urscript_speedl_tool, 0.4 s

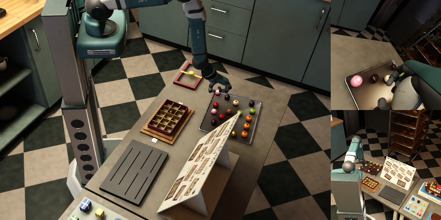R 288 1162 1265, 0 100 0, 100 0 0, 18, tips 17 23 107, 17 70 108, 6 43 74. Base. Camera 1231, 1 71 70, 100 -2 0

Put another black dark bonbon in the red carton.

speedl(in_tool([0.049, 0.112, 0.047, -0.01, 0.00, -0.08]), a=5)
rq_move(205)
set_thumb([0.000, 0.000, 0.000])
set_index([0.000, 0.000, 0.000])
set_middle([0.000, 0.000, 0.000])
set_base([0.000, 0.000, 0.000])
